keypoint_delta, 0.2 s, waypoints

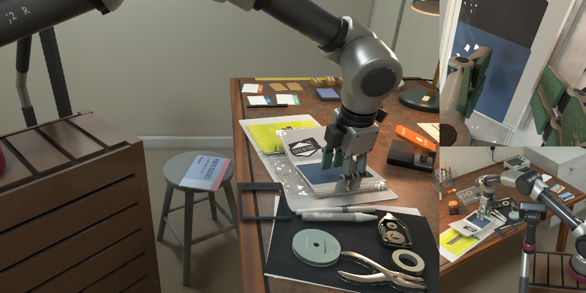R 254 401 630, 2 97 24, 24 23 -94, 56. Camera 440, 0 47 88, 100 1 0

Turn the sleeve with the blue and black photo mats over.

R495492506511501498504499505
